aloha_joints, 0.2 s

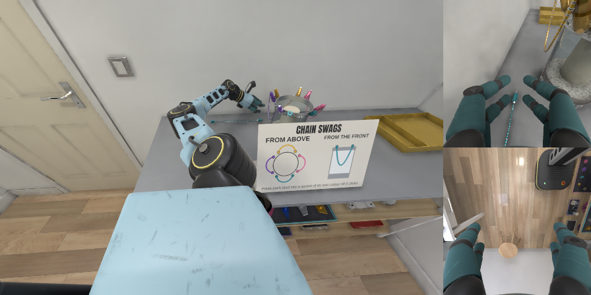R joints 18 134 -8 89 133 -103 -96, 328 -486 368, 0 0 -100, 0 100 0, 112, tips 19 -66 131, 19 66 131, -19 66 131, -19 -66 131. L joints 121 123 -112 66 -59 49 -151, 309 779 107, 83 18 -52, 21 -98 0, 19, tips 19 17 131, 19 -18 131, -19 -18 131, -19 17 131. Torso joints 688. Base. Head 86 46. Camera 57 81 530, 5 69 -72, 100 -7 0
[2.113, 2.150, -1.946, 1.158, -1.030, 0.853, -2.635, 0.17, 0.019, 0.017, 0.131, 0.019, -0.018, 0.131, -0.019, -0.018, 0.131, -0.019, 0.017, 0.131, 0.313, 2.340, -0.137, 1.561, 2.314, -1.791, -1.675, 1.00, 0.019, -0.066, 0.131, 0.019, 0.066, 0.131, -0.019, 0.066, 0.131, -0.019, -0.066, 0.131, 0.688, 0.000, 0.000, 0.000, 1.500, 0.806]

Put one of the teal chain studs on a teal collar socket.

[2.094, 2.149, -1.924, 1.167, -1.032, 0.858, -2.621, 0.17, 0.019, 0.017, 0.131, 0.019, -0.018, 0.131, -0.019, -0.018, 0.131, -0.019, 0.018, 0.131, 0.303, 2.350, -0.127, 1.541, 2.323, -1.804, -1.684, 1.00, 0.019, -0.066, 0.131, 0.019, 0.066, 0.131, -0.019, 0.066, 0.131, -0.019, -0.066, 0.131, 0.674, 0.000, 0.000, 0.000, 1.497, 0.806]
